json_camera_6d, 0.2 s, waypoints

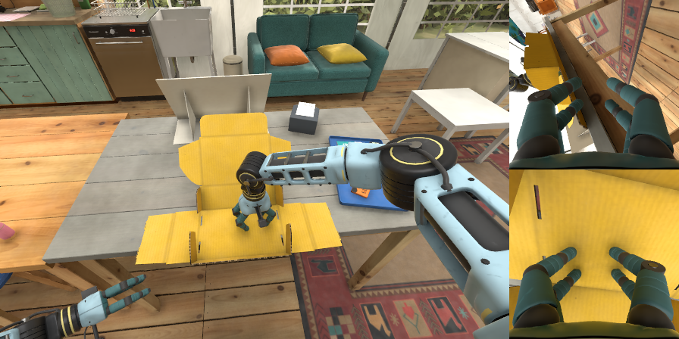R -1 154 680, 0 69 72, -96 19 -18, 43, tips 19 -31 131, 19 28 130, -19 34 131, -19 -28 131. L -305 316 603, 77 -20 60, -46 49 74, 33, tips 19 25 131, 19 -24 131, -19 -24 131, -19 25 131. Base. Head -6 46. Camera 1392, 0 -70 -72
{"right": {"position": [-0.001, 0.154, 0.680], "rotation": [0.265, 0.695, -0.669, -0.964, 0.191, -0.183], "gripper": 0.043, "thumb": [0.019, -0.031, 0.131], "index": [0.019, 0.028, 0.130], "middle": [-0.019, 0.034, 0.131], "ring": [-0.019, -0.028, 0.131]}, "left": {"position": [-0.305, 0.316, 0.603], "rotation": [0.440, 0.851, -0.287, -0.457, 0.487, 0.744], "gripper": 0.033, "thumb": [0.019, 0.025, 0.131], "index": [0.019, -0.024, 0.131], "middle": [-0.019, -0.024, 0.131], "ring": [-0.019, 0.025, 0.131]}, "base": [0.000, 0.000, 0.000], "head": [-0.101, 0.800]}

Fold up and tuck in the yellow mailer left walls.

{"right": {"position": [0.000, 0.161, 0.686], "rotation": [0.266, 0.692, -0.671, -0.964, 0.191, -0.185], "gripper": 0.048, "thumb": [0.019, -0.032, 0.131], "index": [0.019, 0.032, 0.131], "middle": [-0.019, 0.033, 0.131], "ring": [-0.019, -0.031, 0.131]}, "left": {"position": [-0.303, 0.315, 0.603], "rotation": [0.439, 0.851, -0.289, -0.456, 0.488, 0.744], "gripper": 0.033, "thumb": [0.019, 0.025, 0.132], "index": [0.019, -0.025, 0.131], "middle": [-0.019, -0.025, 0.131], "ring": [-0.019, 0.024, 0.131]}, "base": [0.000, 0.000, 0.000], "head": [-0.100, 0.800]}
